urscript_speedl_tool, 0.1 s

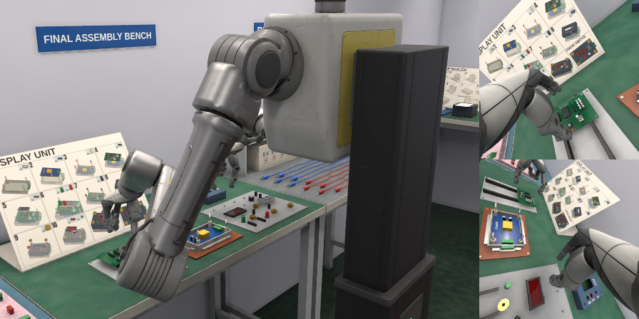R -54 508 1451, 0 100 0, -99 0 -14, 22, tips 14 24 134, 17 77 135, 7 47 80, -11 43 72. L -301 541 1166, -2 100 1, 74 2 -67, 87, tips 10 1 134, 26 -102 135, 7 -102 136, -11 -43 71. Base. Camera 1418, 0 28 96, 100 0 0

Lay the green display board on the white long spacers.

speedl(in_tool([0.000, 0.000, 0.000, 0.00, 0.00, 0.00]), a=5) # right
rq_move(201) # right
set_thumb([0.000, 0.000, 0.000]) # right
set_index([0.000, 0.000, 0.000]) # right
set_middle([0.000, 0.000, 0.000]) # right
set_ring([0.000, 0.000, 0.000]) # right
speedl(in_tool([-0.002, 0.000, 0.049, 0.00, 0.00, 0.00]), a=5) # left
rq_move(43) # left
set_thumb([0.000, 0.000, 0.000]) # left
set_index([0.000, 0.000, 0.000]) # left
set_middle([0.000, 0.000, 0.000]) # left
set_ring([0.000, 0.000, 0.000]) # left
set_base([0.000, 0.000, 0.00])
